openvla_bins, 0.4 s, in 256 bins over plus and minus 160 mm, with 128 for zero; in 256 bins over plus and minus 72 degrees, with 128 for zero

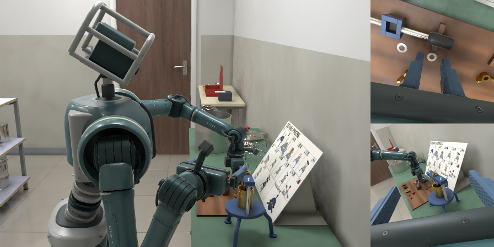R 84 105 899, 47 -16 87, 88 15 -45, 110. L 206 248 1528, -1 97 26, 6 26 -96, 28. Base. Camera 655, 0 -97 -26

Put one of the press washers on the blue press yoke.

128 128 128 128 128 128 255 128 134 130 128 128 128 65 128 128 128
